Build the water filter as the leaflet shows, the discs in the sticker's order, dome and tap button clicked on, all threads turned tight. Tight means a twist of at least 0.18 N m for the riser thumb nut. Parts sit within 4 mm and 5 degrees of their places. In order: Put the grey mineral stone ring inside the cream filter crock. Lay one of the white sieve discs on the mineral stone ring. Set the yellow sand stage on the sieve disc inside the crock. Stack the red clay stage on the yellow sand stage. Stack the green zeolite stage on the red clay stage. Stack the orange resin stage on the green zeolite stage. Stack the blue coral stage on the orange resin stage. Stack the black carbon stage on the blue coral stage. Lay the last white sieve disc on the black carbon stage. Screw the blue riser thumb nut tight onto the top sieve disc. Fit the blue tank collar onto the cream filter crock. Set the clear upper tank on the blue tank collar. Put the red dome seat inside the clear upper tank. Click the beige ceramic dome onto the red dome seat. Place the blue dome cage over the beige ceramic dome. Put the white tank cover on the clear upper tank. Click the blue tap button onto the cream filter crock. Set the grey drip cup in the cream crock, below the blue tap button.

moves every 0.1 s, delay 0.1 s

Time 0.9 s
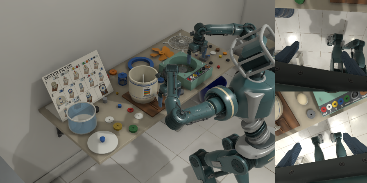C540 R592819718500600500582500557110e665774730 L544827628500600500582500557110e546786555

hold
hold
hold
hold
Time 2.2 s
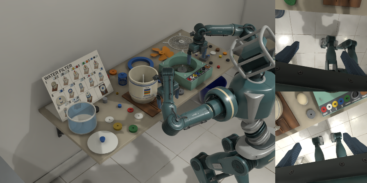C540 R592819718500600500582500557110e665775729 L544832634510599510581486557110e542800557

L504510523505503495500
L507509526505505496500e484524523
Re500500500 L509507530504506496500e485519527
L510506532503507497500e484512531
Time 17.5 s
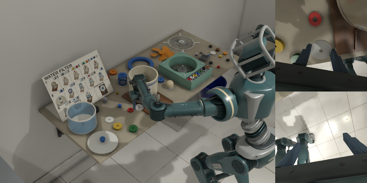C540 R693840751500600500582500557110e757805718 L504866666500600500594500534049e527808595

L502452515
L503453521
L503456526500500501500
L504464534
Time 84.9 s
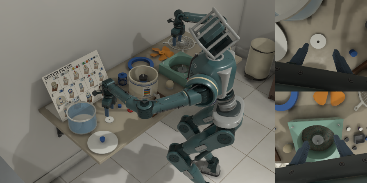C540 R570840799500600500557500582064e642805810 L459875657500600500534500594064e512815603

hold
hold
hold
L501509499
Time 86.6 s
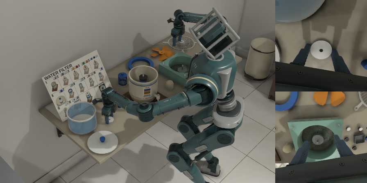C540 R570840799500600500557500582064e642805810 L459889656500600500533500594056e512822604

hold
L500500500500500500495
hold
L500500500500500500495
hold
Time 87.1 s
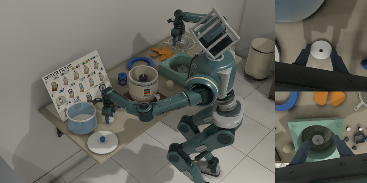C540 R570840799500600500557500582064e642805810 L459889656500600500533500594051e512822604

hold
L500488500
L501475501
L506462507e498483497
L512456513e497479499
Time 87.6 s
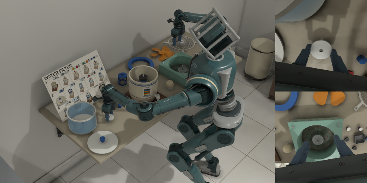C540 R570840799500600500557500582064e642805810 L460879657500600500533500594051e512818603

L517454518
L520456522
L523458525
L524459526
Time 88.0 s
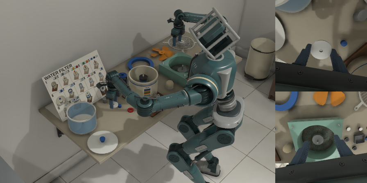C540 R570840799500600500557500582064e642805810 L467862665500600500533500594051e511812603

L525461528
L526464530e496481517
L527467532
L529470533
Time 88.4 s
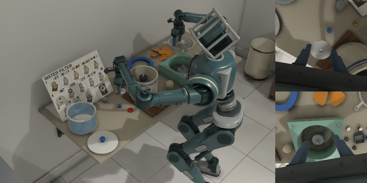C540 R570840799500600500557500582064e642805810 L479843679500600500533500594051e509803611

L532475535
L534481536
L535490538
L536498538
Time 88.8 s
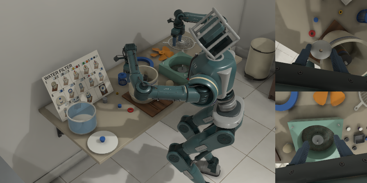C540 R570840799500600500557500582064e642805810 L494835695499600500533500594051e508799623

L535505537e500499531
L533509533e501501528
L525510525e502500521
L516509517e502501515
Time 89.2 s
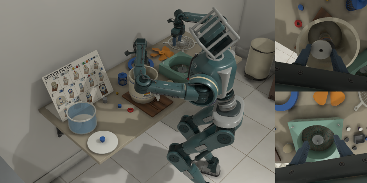C540 R570840799500600500557500582064e642804810 L507838708499600500534501594051e508798633

L508504508
L503501502
hold
hold
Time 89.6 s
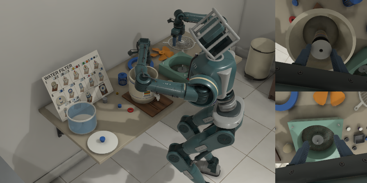C540 R570840799500600500557500582064e642805810 L510839711499600500533500594051e509799637

hold
hold
hold
L499500500
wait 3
L500505499
L501510499
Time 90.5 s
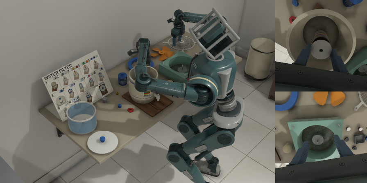C540 R570840799500600500557500582064e642805810 L510840711499600500533500594051e509799637

L501511500500500499500
L500510500
L500511500
L500511500
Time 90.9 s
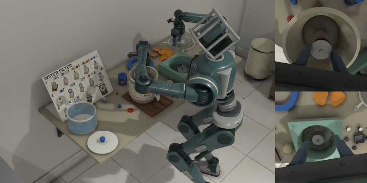C540 R570840799500600500557500582064e642805810 L510845711500600500533500594051e508802637

L500507500
hold
hold
L500500500500500500515
hold
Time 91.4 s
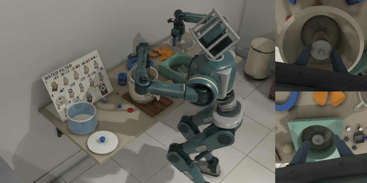C540 R570840799500600500557500582064e642805810 L510847711500600500533500594049e508803636

hold
hold
R496502496500498500495 L500493500
R489507489500495500500 L500482500
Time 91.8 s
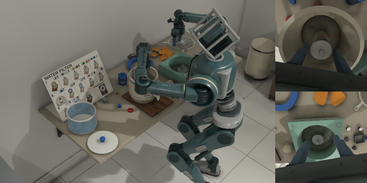C540 R570840799500600500557500582064e642805810 L510847711500600500533500594064e508803636

R481512480500491500495 L499473497
R474516472500488500495e471492504 L499469491e501481493
R469518467500486500495e464491503 L497470478e501474479
R467519466500485500495 L496473463e502476465
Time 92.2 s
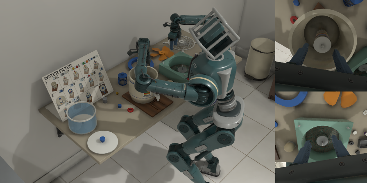C540 R562844791500600500547500588054e633803811 L510836709500600500533500594064e509797635

R466520466499485500495 L496481453e504481454
R466521466499485501495 L496491448e506489448
R467522466500484501495 L496500446
R467524467500484501500 L496506445
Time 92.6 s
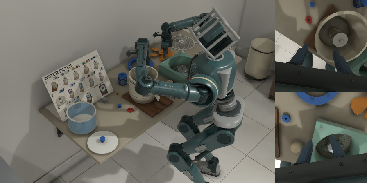C540 R548853776500600500525500597044e614801811 L508828690500600501533500594064e510789616

R468526468500485500500 L496509446
R470527469500485500500 L497510447
R472528470500485501500 L497511446
R474528471499486501500e464510482 L497512446
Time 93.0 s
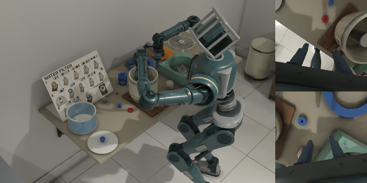C540 R533864762501600500502500600042e594804806 L506831667500600501534499594064e516794594

R478524475499488501500e470506484 L497512447
R484517482500492501500 L496512448
R491510490500495501500 L496511447
R497505496 L497509446
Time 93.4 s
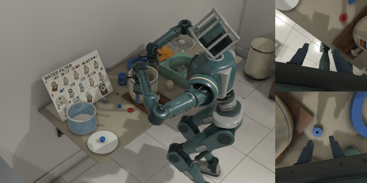C540 R524875751500600500484500599042e581808799 L505836643500600501533499594064e529800574

R500501499 L497507447499500501500
L496506450
L497504457
L497502468
